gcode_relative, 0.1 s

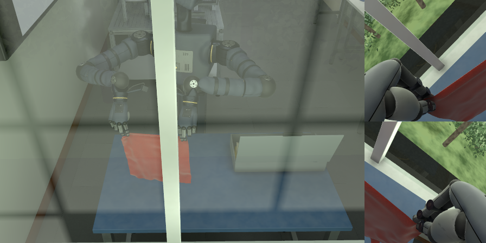R 602 -103 307, 0 0 -100, 97 25 0, 0, tips 15 42 124, 26 47 125, 5 42 123, -10 43 56, -22 42 51. L 565 141 307, 0 0 -100, -100 -6 0, 0, tips 15 -39 126, 19 -52 126, 5 -46 125, -10 -43 56, -22 -42 51. Base. Camera 1681 477 1272, -76 -23 -60, -28 96 -2

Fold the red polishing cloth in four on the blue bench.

T1 G91 G1 X15.2 Y2.2 Z-1.2
T2 G91 G1 X15.2 Y2.6 Z-1.2
